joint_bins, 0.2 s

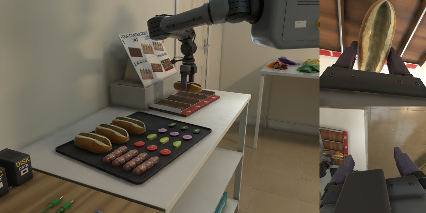R joints 160 26 -127 113 -68 56 -164, 391 -158 524, 0 0 -100, -50 -87 0, 94. L joints 66 53 -82 104 -83 -17 -1, 434 283 103, 0 0 -100, 64 -77 0, 67. Torso joints 638. Base. Camera -1075 874 529, 91 -26 -32, -28 -96 0

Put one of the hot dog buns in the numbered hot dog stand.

128 128 128 128 128 128 128 255 155 100 97 102 141 142 134 179 128 128 128 128
